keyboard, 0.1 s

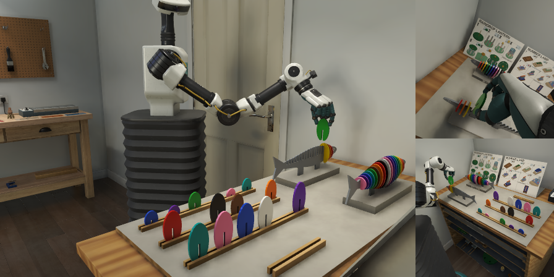R 450 217 1247, 18 98 12, 62 -2 -78, 26, tips 16 18 124, 15 74 125, 6 45 63, -10 43 56, -22 41 51. Base. Camera 439, 0 22 98, 100 1 0

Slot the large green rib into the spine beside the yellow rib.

> f12 w1 x15
